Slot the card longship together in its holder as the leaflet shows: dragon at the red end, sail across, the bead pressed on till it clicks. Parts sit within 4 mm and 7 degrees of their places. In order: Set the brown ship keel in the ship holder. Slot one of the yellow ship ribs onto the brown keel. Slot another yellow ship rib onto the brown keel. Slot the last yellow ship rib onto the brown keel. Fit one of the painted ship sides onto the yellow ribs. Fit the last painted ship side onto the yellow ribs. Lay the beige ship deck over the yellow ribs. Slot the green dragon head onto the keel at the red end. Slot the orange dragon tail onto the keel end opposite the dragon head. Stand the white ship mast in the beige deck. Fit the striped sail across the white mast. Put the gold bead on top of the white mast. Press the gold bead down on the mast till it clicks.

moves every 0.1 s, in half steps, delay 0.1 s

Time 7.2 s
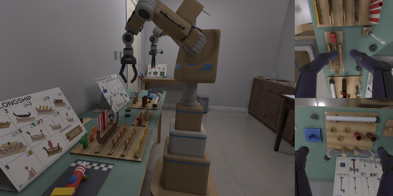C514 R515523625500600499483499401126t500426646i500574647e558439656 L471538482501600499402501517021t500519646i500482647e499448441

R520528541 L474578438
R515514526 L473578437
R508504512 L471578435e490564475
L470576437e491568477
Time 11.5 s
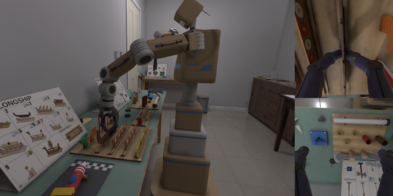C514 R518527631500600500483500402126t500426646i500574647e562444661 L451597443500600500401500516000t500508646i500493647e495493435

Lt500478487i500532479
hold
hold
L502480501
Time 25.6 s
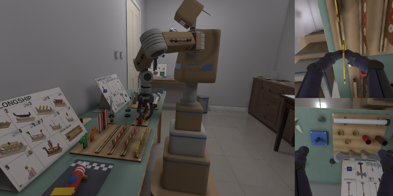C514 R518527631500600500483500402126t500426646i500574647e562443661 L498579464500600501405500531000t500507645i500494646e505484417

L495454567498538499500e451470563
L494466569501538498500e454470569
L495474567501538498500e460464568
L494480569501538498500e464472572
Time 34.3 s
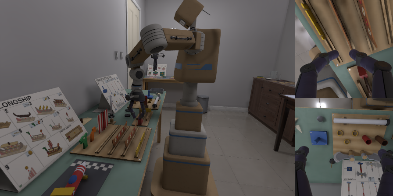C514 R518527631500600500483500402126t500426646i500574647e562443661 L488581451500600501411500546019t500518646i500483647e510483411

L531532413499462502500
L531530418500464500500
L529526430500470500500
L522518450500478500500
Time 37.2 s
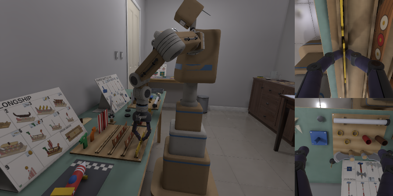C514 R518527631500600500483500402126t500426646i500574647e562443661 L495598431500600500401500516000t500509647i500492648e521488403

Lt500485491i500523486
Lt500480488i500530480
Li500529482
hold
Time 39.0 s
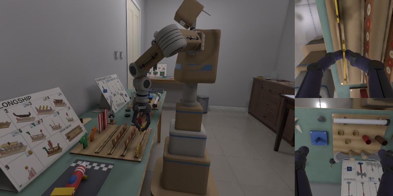C514 R518527631500600500483500402126t500426646i500574647e562443661 L494584438500600500404500528000t500507645i500494646e521483403

L495444575498538499500
L494452577498538499500
L495460575498538499500
L497464577498538499500e440476557
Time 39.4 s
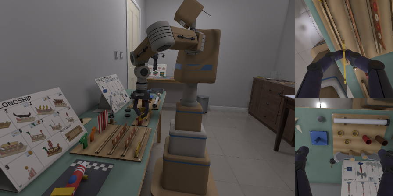C514 R518527631500600500483500402126t500426646i500574647e562443661 L493574454500600499415501553000t500507645i500494646e510479411

L497470577500538497500e442474561
L494472577501536498500
L494474577501538498500
L496476578500538500500e454478574
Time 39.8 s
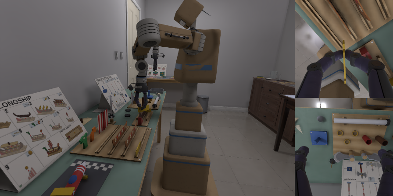C514 R518527631500600500483500402126t500426646i500574647e562443661 L492568470501600498433502574000t500507645i500494646e499475425

L495480575500536500500e460472577
L494482574501536498500e467476575
L497484574500538497500e471484576
L495486575500538500500e474488576
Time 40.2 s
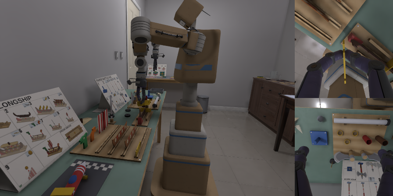C514 R518527631500600500483500402126t500426646i500574647e562443661 L491565486501600498455503589000t500507645i500494646e492470441

L495490575500538500500e479492577
L495494575501538498500
L495498575501538498500
L495502573501536498500
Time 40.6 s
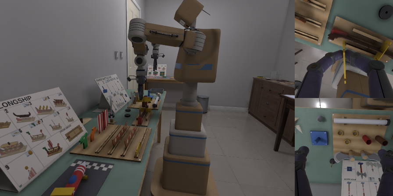C514 R518527632500600500483500402126t500426646i500574647e562443661 L490564502501600497482503598000t500507645i500494646e489469457

L494508574500536500500
L495518573502536501500
L496534565502534501500
L498550554500528500500
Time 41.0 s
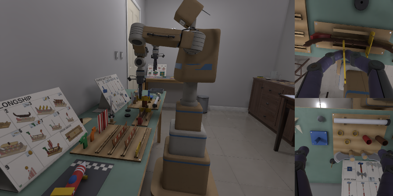C514 R518527632500600500483500402126t500426646i500574647e562443661 L489568518501600497508503600000t500507645i500494646e489472474

L499564531500518500500
L501568511
L501554498
L503536497
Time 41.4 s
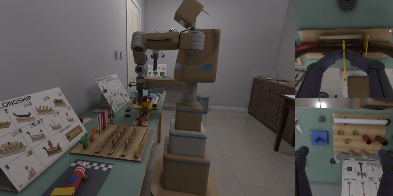C514 R518527632500600500483500402126t500426646i500574647e562443661 L489581523501600496516504599000t500507645i500494646e490481481

L503514497
hold
hold
hold
hold
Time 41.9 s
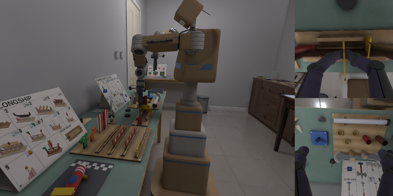C514 R518527632500600500483500402126t500426646i500574647e562443661 L489583522501600496515503599000t500507645i500494646e490483481

hold
hold
L501498496
hold
L503498497
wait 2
L503498497
L504500495503502500500
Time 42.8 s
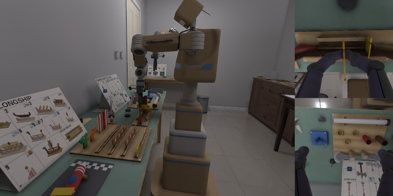C514 R518527632500600500483500402126t500426646i500574647e562443661 L489584522501600496515503599000t500507645i500494646e490483480

L507502495
L507504495
L505504497502500501500
L503506497
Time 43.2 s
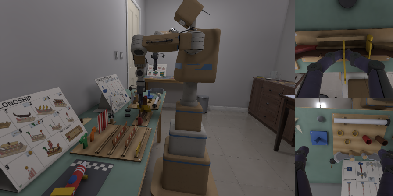C514 R518527632500600500483500402126t500426646i500574647e562443661 L490585522501600498516502599000t500507645i500494646e490484479

L503508497
L500510497
L501508498
L501508498
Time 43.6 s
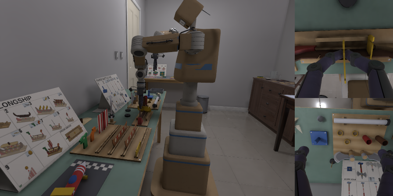C514 R518527632500600500483500402126t500426646i500574647e562443661 L489587522501600498516502599000t500507645i500494646e490485479

L501508498
L503508497
L503508497
L501508498
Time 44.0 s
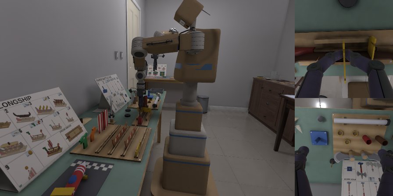C514 R518527632500600500483500402126t500426646i500574647e562443661 L490589522501600498516502599000t500507645i500494646e490487480

L501510498
L503510497
L503508497
L501508498
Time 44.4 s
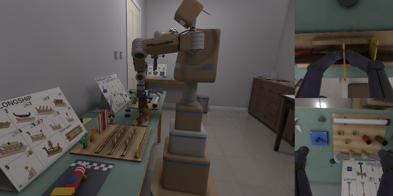C514 R518527632500600500483500402126t500426646i500574647e562443661 L490591522501600498516502599000t500507645i500494646e490489480

L501508498
L501508498
L501506498
hold
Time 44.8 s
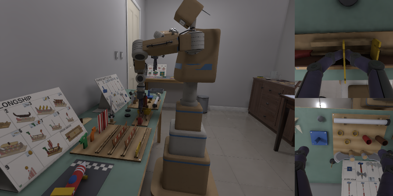C514 R518527632500600500483500402126t500426646i500574647e562443661 L489594522501600498516502599000t500507645i500494646e491490481

hold
hold
Lt500490496i500515493
Lt500501500i500501500
Lt500502500i500498500
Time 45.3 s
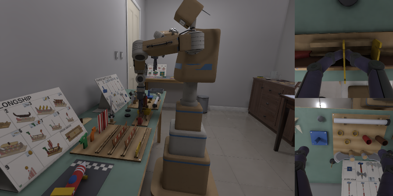C514 R518527632500600500483500402126t500426646i500574647e562443661 L489594522501600498516502599000t500508645i500494646e491490481

Lt500504500i500496500
Lt500507500i500492500
Lt500508500i500490500
Lt500505500i500493500
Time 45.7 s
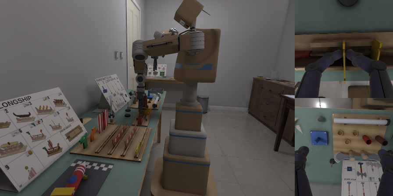C514 R518527632500600500483500402126t500426646i500574647e562443661 L489594522501600498516502599009t500514645i500488646e491490481

Li500497500
hold
hold
L503484497t500501500i500499500
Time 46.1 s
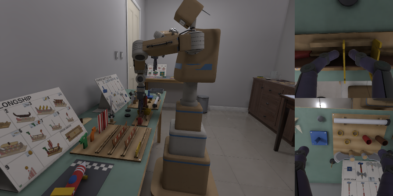C514 R518527632500600500483500402126t500426646i500574647e562443661 L489594522501600498516502599017t500517645i500484646e491490481

L501468496
L497446485502494501500
L493434465500488500500
L486438437500478500500
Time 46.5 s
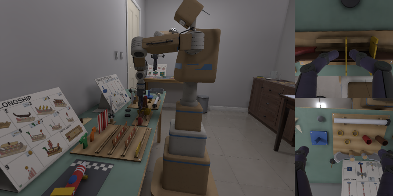C514 R518527632500600500483500402126t500426646i500574647e562443661 L489584519500600499512501599019t500518645i500483646e489483475

L480452414500468500500
L479466402500462500500
L483478398500462500500
L486488398500462500500
